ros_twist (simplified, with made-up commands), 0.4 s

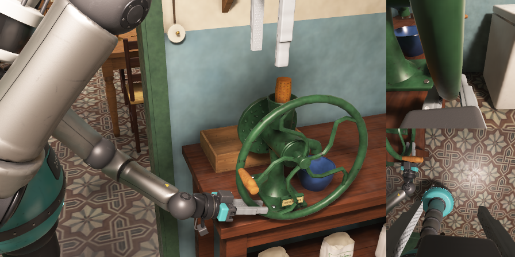R 442 -108 583, 0 0 -100, 0 -100 0, 80. L 555 115 75, 96 3 -27, 4 -100 5, 20. Camera 195 -621 743, 21 86 -46, 97 -25 -3

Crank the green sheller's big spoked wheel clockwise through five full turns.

right_twist: {linear: {x: 0.000, y: 0.000, z: 0.000}, angular: {x: 0.00, y: 0.00, z: 0.00}}
right_gripper: {position: 0.080}
left_twist: {linear: {x: -0.071, y: 0.001, z: 0.114}, angular: {x: 0.05, y: 0.18, z: 0.01}}
left_gripper: {position: 0.000}
